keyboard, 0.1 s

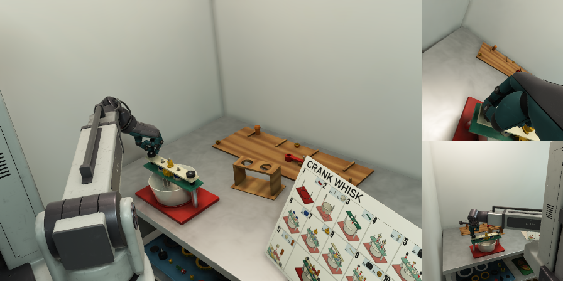R -291 692 1271, -1 100 3, 88 0 48, 0, tips 27 49 115, 26 56 122, 8 65 124, -8 28 65, -17 31 57. Base. Camera 1701, -5 47 88, 99 11 0

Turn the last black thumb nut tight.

> e4
